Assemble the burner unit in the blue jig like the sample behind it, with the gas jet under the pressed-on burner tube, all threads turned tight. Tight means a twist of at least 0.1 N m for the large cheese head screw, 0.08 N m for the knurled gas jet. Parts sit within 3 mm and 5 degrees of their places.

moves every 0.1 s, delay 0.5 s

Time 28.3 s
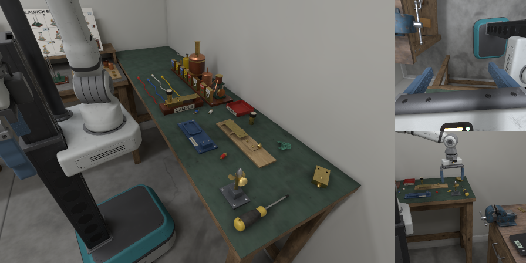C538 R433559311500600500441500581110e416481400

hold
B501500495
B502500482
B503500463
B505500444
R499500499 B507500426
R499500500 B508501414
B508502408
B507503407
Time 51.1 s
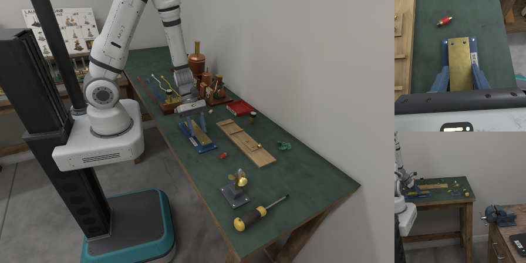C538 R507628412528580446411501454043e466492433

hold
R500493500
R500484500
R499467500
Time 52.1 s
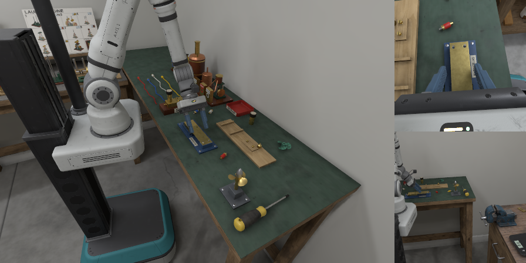C538 R507621412528580447411501454055e459488430

R555494490517538495500
R554505491518539494500
R551515493518540494500
R546529495519541494500
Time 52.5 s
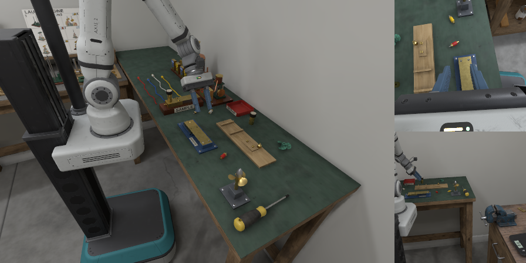C538 R513597411525582448407504462033e440481420

R539541496519540494500
R528551498517537495500
R518555501515534495500
R509547502512525496500
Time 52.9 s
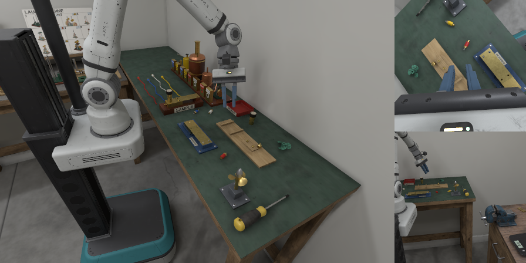C538 R536593406505592462403513518021e457486419

R503535501508516497500
R500522501504508498500
R499513501501503499500
R499506501
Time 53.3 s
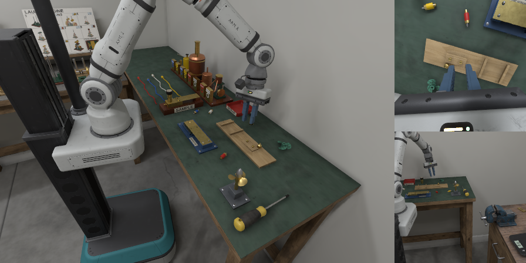C538 R553609404497599487431508572021e479498413

hold
hold
hold
R500502500
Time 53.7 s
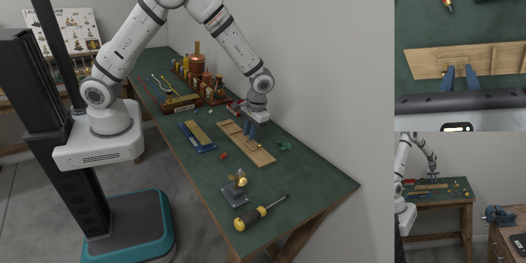C538 R556625405500600500454500589021e487504409

R500505500
R500506501
R500506501
R500505500
R500504500
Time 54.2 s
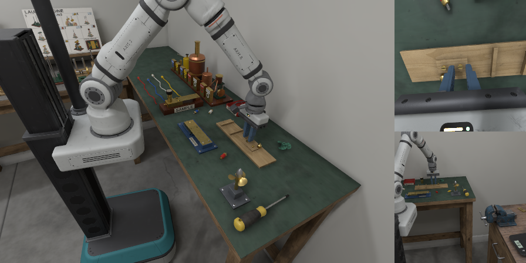C538 R556627405500600500454500589021e488505409

hold
hold
R500500500500500500479
hold
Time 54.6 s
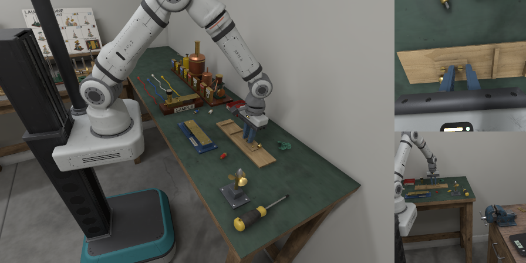C538 R556629405500600500454500589021e489506409

hold
hold
hold
hold
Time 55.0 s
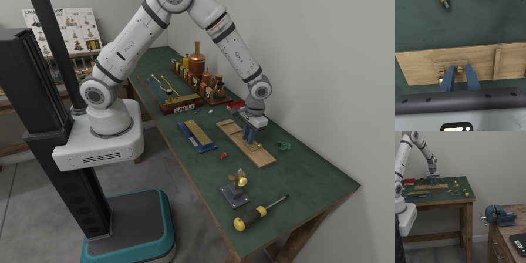C538 R556630405500600500454500589021e490507409

hold
hold
R499492500
R497485501500497500500
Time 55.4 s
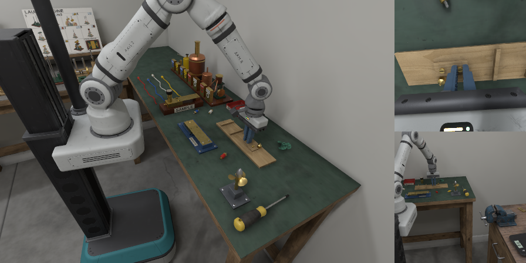C538 R556630405500600500454500589009e490507409

R484478505500481500500
R471476510500462500500
R464481512500452500500
R463489513500448501500
R465495512500447501500
R465497512500447500500
R466499512500447500500
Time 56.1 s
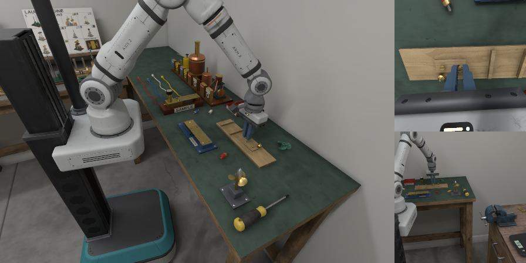C538 R553625406500600500444500583009e485503410

R467500512500447501500
R467500512500446501500
R465500512500447500500
R463502513500448500500
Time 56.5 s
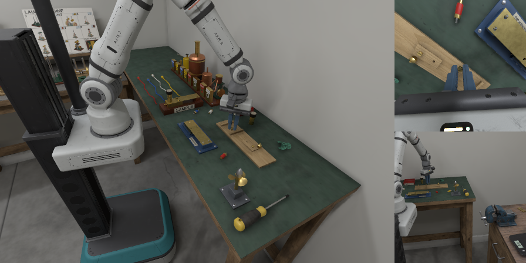C538 R538619411500600500403500523009e473494413

R463503513500451500500
R468505511500460500500
R474507509500470500500
R485509505500483501500
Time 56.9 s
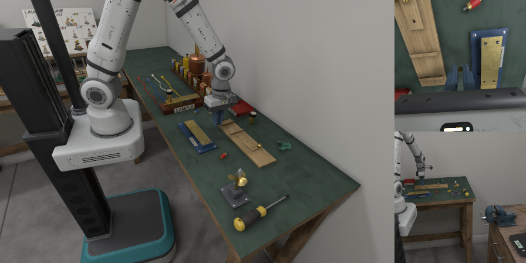C538 R523619417500600500415500447009e464489415

R494509502501493501500
hold
R500502500500500500500
hold
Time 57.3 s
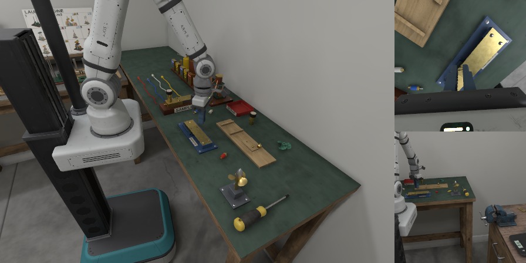C538 R508620422501600500470500405009e455486417

hold
R501501500
R502502500
R502503500
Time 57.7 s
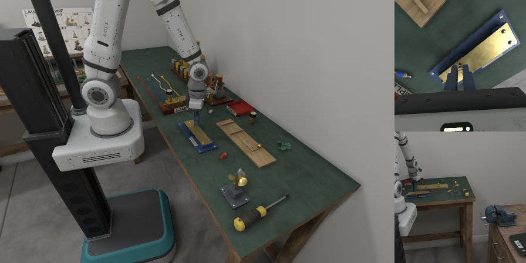C538 R504624424500600501486501401009e456486418

R501503500
R500503500
R500504500
R500504500
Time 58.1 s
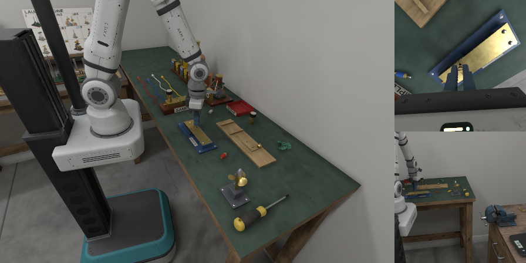C538 R504624424500600500486500401009e456486418

R500503500
hold
hold
R501501500500524500500
